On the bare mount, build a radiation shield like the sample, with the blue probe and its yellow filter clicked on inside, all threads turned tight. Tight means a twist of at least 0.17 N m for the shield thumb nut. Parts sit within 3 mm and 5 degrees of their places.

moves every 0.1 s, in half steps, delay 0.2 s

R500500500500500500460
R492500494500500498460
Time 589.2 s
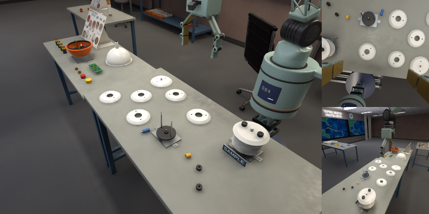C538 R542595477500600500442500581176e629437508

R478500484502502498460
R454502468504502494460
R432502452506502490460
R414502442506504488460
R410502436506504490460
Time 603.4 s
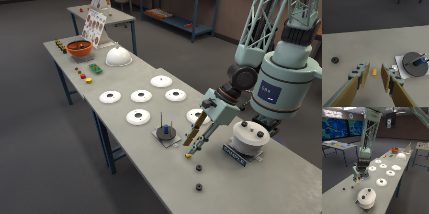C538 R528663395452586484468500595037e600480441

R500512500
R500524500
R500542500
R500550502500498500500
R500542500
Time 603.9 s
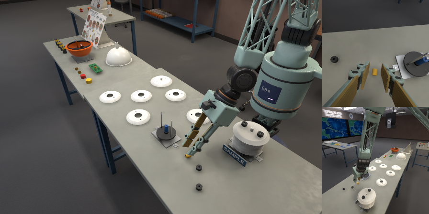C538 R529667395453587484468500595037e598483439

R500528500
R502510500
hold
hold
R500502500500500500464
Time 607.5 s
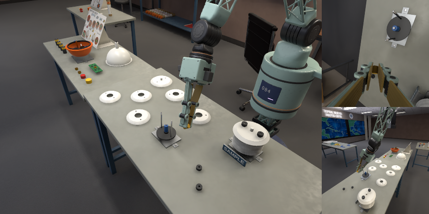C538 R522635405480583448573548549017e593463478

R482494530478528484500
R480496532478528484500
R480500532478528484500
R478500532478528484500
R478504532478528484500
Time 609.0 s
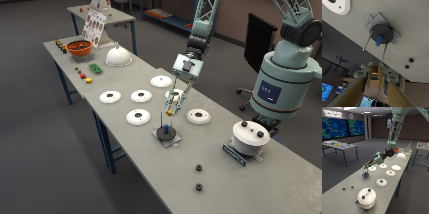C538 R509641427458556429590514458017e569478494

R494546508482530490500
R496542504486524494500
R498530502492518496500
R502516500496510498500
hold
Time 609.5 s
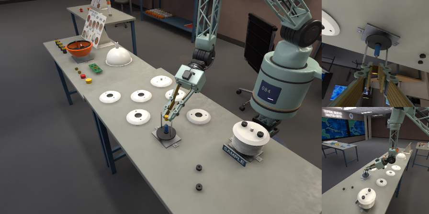C538 R507651429446550433578500437017e560491488

hold
R500500500
R500502500
R500510500
R500518500
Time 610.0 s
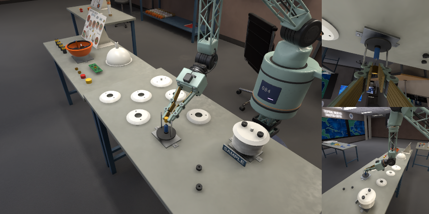C538 R508652429445550433577500436017e559492487

R500522500
R500520500
R500518502502500500500
R500518500
R500516500
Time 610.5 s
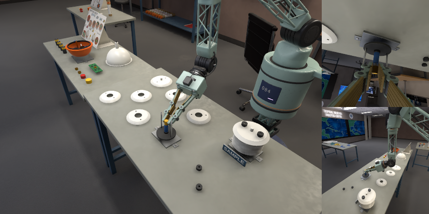C538 R508657429445550433577500436017e556497486

R500516500
R500520500
R500522500
hold
hold
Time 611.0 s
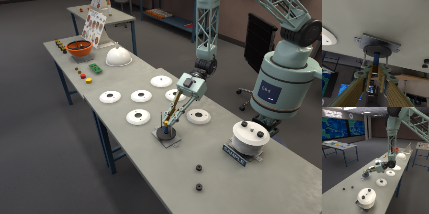C538 R508658429444548432577500436017e554500486

R500514500
R500508500
R500502498
R500498500
R500498500
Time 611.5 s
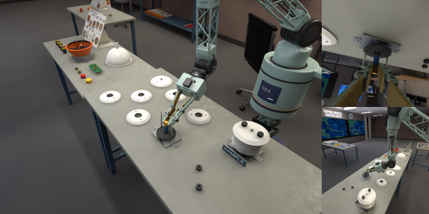C538 R508658429445550433577500436017e555498486

hold
hold
R502498500500500500510
hold
hold
hold
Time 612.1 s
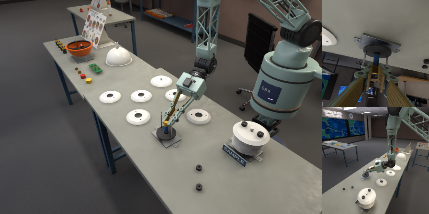C538 R508658429445550433577500436023e556498486

R500490500
R500472500500500502500
R498442502498500506500
R496412504496500508500
R488394510494498510500
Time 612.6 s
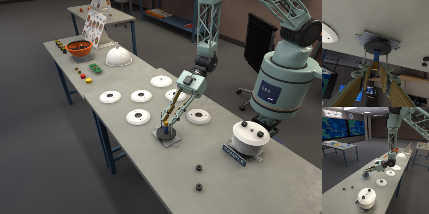C538 R508650429443548433577502436027e559493487

R476392520490498508500
R456418538486494504540
R434452558482490498540
R416482572482484494540
R410496578482482494540
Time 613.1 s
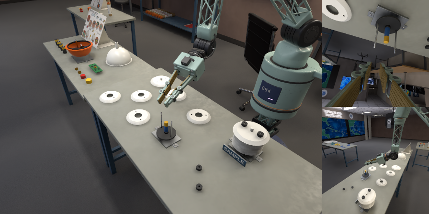C538 R497629439445540427579497439038e567479502

R414500582486480496540
R414504580492478498540
R414502578498476500540
R412500580504476502540
R412502580510478502540
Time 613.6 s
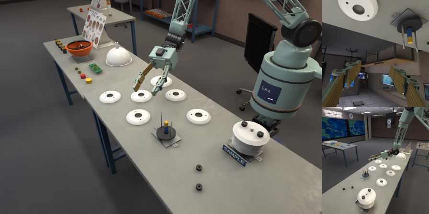C538 R477629457461536415589491455103e555489528

R414500578516478504529
R416500576520478506500
R414502576526480506500
R414502576530482508500
R416500572534484508500
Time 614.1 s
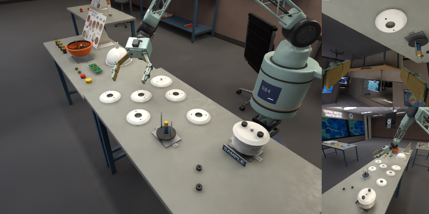C538 R455629478481548414597497477146e548500542

R420502570536486508500
R422500566538490508500
R424502564540492510500
R428506558542494508500
R440520548542496506500
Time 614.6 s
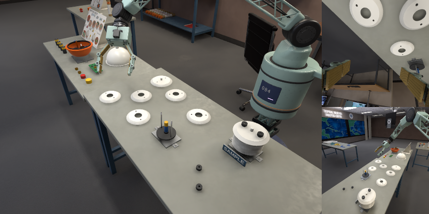C538 R434630498490572431600506493146e543508544

R456542534540496502500
R472560518540496500500
R482574510542496498500
R488578504544496498500
R492584502544496496500
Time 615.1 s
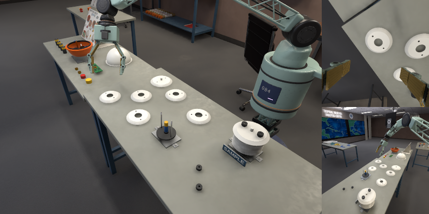C538 R423641508495591459600506501146e537519536

R496586498542496496500
R498588498542496498500
R500576496538496500500
R504560494530496500500
R504540494520496500500
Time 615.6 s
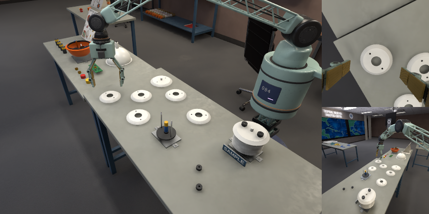C538 R421663510500600494600501506146e531532522

hold
R502504494
hold
hold
hold
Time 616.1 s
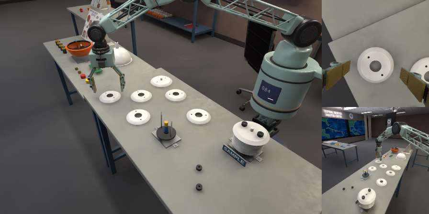C538 R422667509500600500600500508146e530535517

hold
R502502498
hold
hold
hold
R500516500
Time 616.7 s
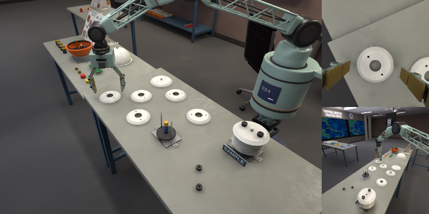C538 R422667509500600500600500508146e530535517

R500532500
R500546500
R500544500
R500532500
R500516498
hold
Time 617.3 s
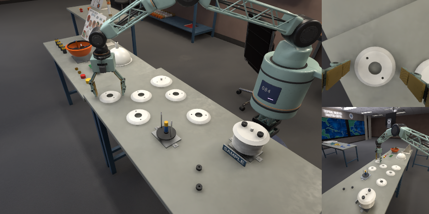C538 R422676509500600500600500508146e528541517

R500502500
hold
R500500500500500500474
hold
hold
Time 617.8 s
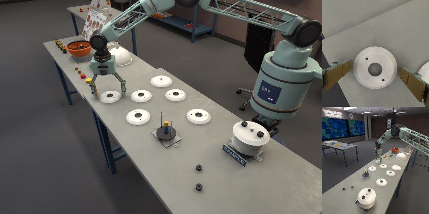C538 R422677509500600500600500508146e528541517

hold
hold
hold
hold
R500502500500500500495
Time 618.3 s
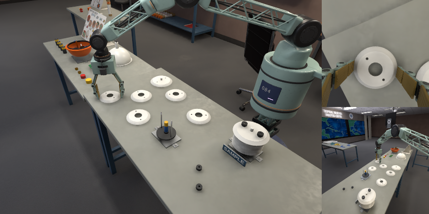C538 R422676509500600500600500508124e528541516

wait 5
R500484500
R500462500
R502428500500502500500
R504404496500504500500
R510392490500506498500
R518390482500506498500
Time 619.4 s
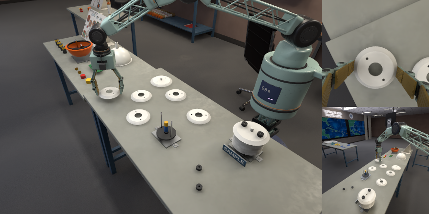C538 R422664508499600500600501506124e531532517

R532402468500506498500
R546412454502506498500
R558434440502508496500
R570458430500506496500
R576484424500506496500
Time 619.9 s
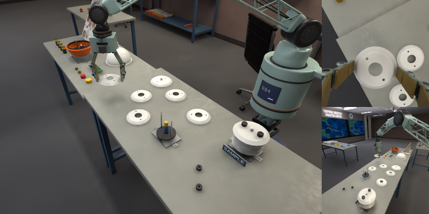C538 R433639497499600500600501499124e542511511

R580494422
R580500420500504496500
R580500420498504496500
R580500422498506496500
R580500422498506496500
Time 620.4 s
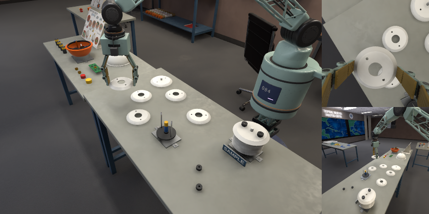C538 R452638479499600501600501496124e553495500

R580498422
R580500420500504498500
R578500420500504498500
R578500420500506496500
R578498422498506496500
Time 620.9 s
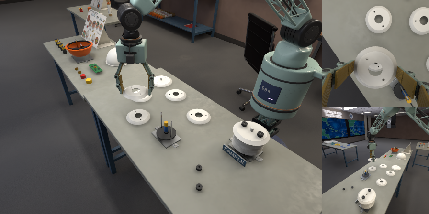C538 R472638458498600501600502491124e565485488

R580500422
R580500420498504498500
R580500420498504498500
R576506424498506496500
R570510430
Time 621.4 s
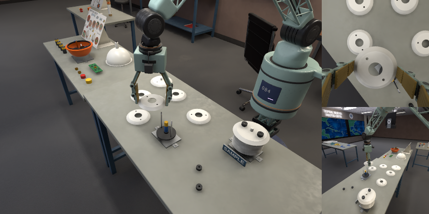C538 R495638435499600501599502486124e576478476

R552516448498504498500
R534518468
R514514486498502498500
hold
R500500500
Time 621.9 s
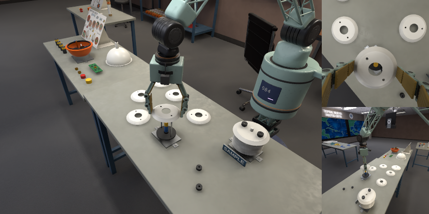C538 R505641425499600501599501483124e581477469

hold
hold
hold
R498500500
hold
hold
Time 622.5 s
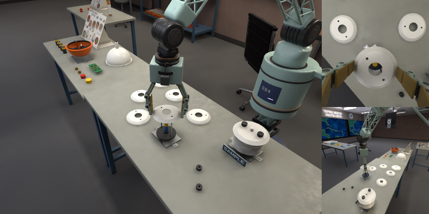C538 R505641425500600500599500483124e581478469

hold
R500508500
R500518500
R500522498
R500520498
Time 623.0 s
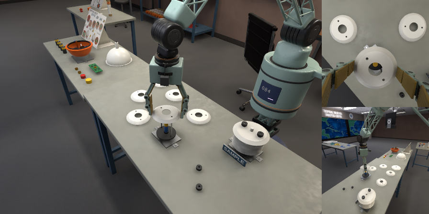C538 R505644425500600500599500483124e580479468

R500528500
R500544500
R500562500
R500574500
R500578500
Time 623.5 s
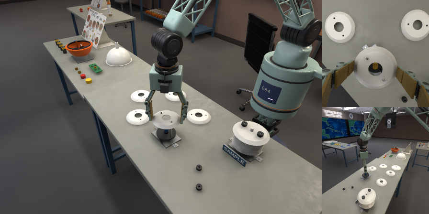C538 R504653425500600500599500483124e576484466

R500572500
R500550500
R500528500
R500512500
hold
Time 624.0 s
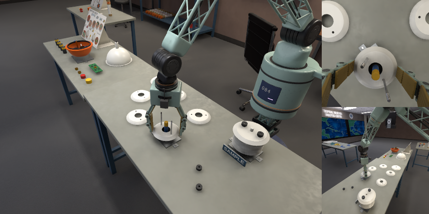C538 R504669425500600500599500483124e570493462

hold
R500500500500500500514
hold
hold
hold
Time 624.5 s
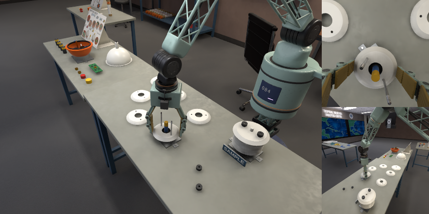C538 R504669425500600500599500483132e569493462

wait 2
R500498500
R500486500
R498472504500498500507
R478464522500496500500
R456468544500492500500
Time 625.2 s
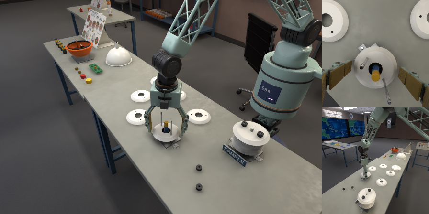C538 R504667425500600500599500483139e570491463

R436480562500492498500
R430490572500492500500
R426500572500490500500
R428500572500490500500
R428502572502490502500
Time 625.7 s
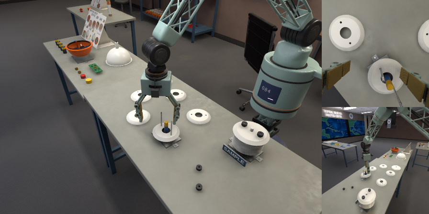C538 R491661439501600500600499490146e564492474

R428506572502492502500
R432510568502492502500
R438518562500492502500
R458524544500492504500
R476524526502494504500
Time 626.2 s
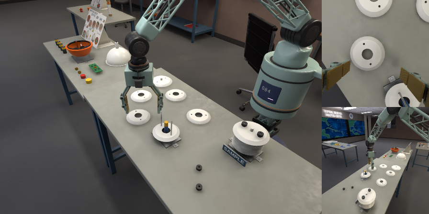C538 R473663457502600500600498499146e554500486

R490516508
hold
hold
hold
R500518498
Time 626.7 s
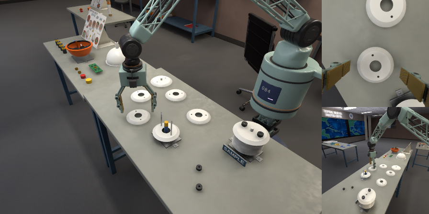C538 R468666462500600500600500502146e552503487

R500532498
R500546498
R502544500
R500532500
R500516500
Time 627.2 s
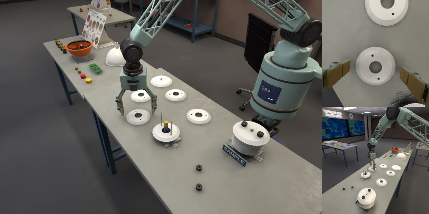C538 R468673462501600501600499502146e549508486

R500502500
R500502500500500502475
hold
hold
hold
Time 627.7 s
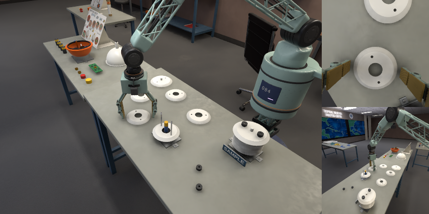C538 R468677462500600501600500502137e548508486

hold
hold
R500502500500500500495
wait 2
R500482500
R500458500
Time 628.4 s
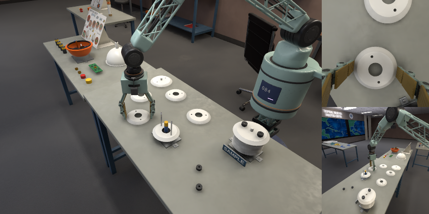C538 R468676462500600500600500502124e548508486

R502424498500496500500
R504400494500494500500
R514388488500492498500
R522390480500490498500
R536402464500490498500
